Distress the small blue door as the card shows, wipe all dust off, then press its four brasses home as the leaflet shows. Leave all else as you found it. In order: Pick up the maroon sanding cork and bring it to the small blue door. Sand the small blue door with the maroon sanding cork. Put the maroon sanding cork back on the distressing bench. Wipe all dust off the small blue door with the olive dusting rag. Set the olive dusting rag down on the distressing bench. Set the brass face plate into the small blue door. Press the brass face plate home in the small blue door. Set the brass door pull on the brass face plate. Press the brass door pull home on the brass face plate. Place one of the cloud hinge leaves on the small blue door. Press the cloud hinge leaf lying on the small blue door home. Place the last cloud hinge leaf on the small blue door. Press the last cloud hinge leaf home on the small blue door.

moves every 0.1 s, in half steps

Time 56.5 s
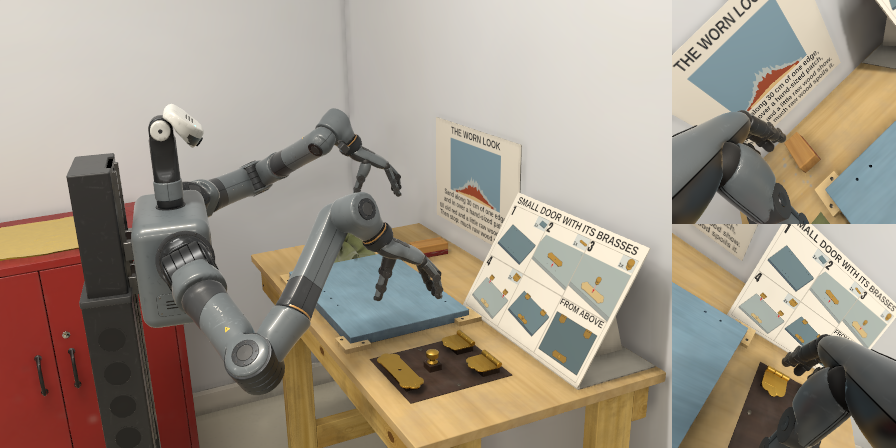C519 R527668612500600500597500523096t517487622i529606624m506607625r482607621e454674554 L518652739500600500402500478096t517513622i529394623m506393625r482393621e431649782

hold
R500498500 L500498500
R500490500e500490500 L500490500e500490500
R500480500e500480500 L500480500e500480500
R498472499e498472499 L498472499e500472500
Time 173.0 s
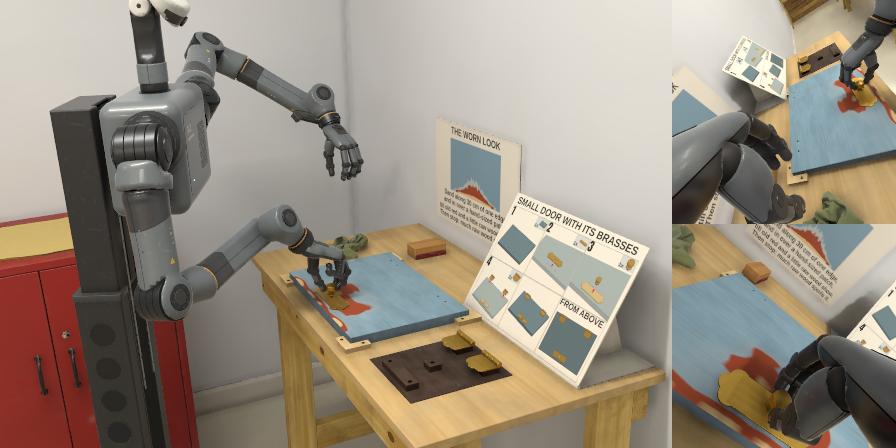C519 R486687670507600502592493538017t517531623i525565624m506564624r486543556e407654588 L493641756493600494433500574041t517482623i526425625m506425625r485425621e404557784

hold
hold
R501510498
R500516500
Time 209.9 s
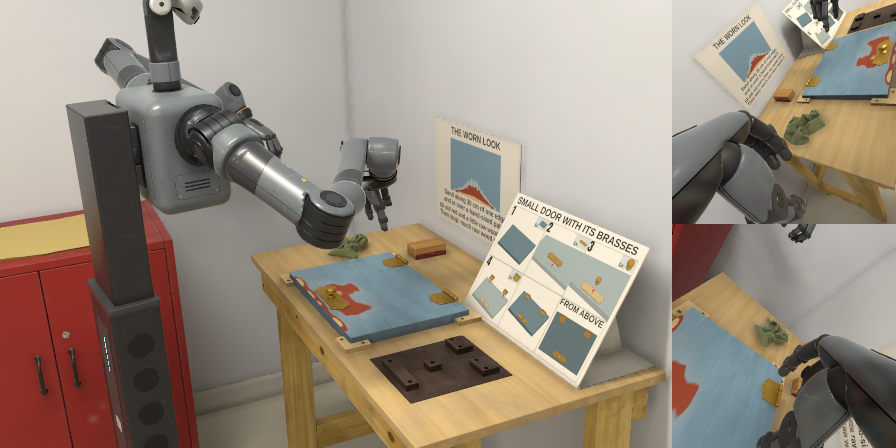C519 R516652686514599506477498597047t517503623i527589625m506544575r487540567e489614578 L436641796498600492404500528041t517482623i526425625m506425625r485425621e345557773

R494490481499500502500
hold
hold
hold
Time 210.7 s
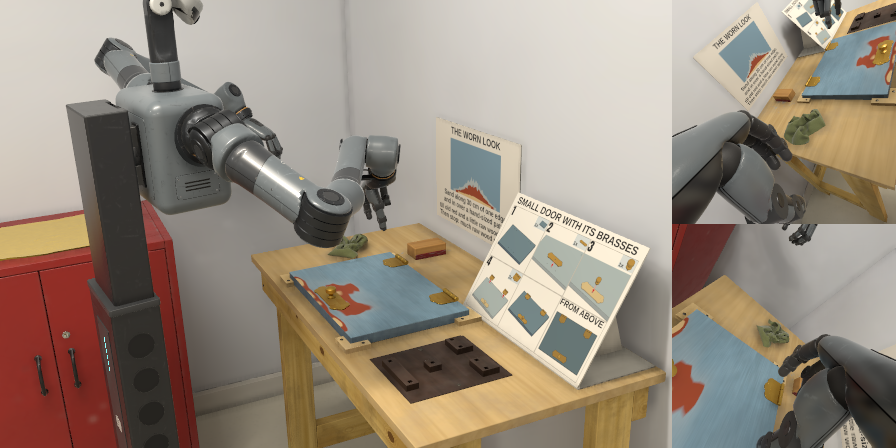C519 R516651685513599505477498597047t517503623i527589625m506544575r487540567e488613576 L436641796498600492404500528041t517482623i526425625m506425625r485425621e345557773

R500500500
hold
hold
hold
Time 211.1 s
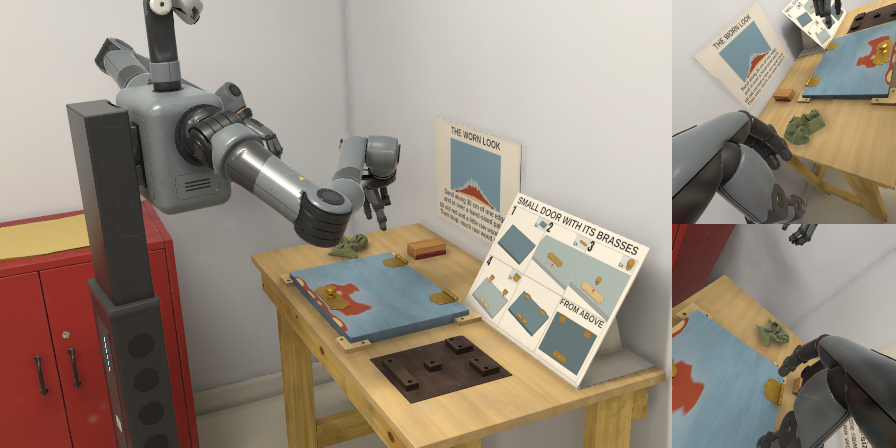C519 R516651685513599505477498597047t517503623i527589625m506544575r487540567e488612576 L436641796498600492404500528041t517482623i526425625m506425625r485425621e345557773

hold
hold
hold
hold
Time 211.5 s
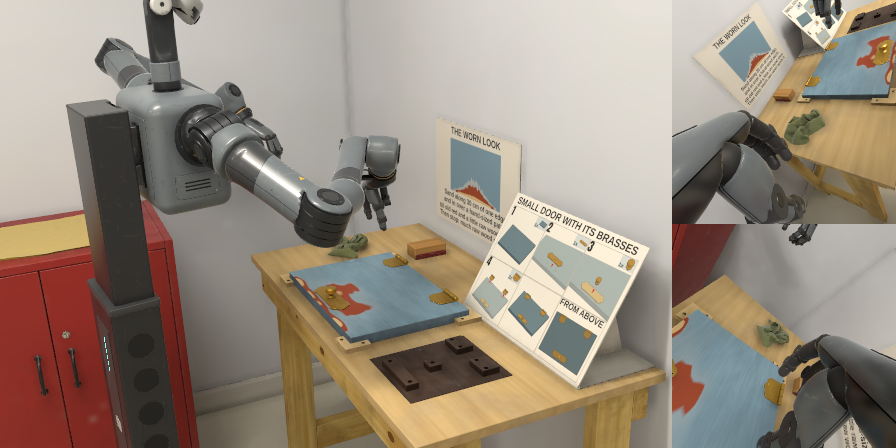C519 R516651685513599505477498597047t517503623i527589625m506544575r487540567e488612576 L436641796498600492404500528041t517482623i526425625m506425625r485425621e345557773

done
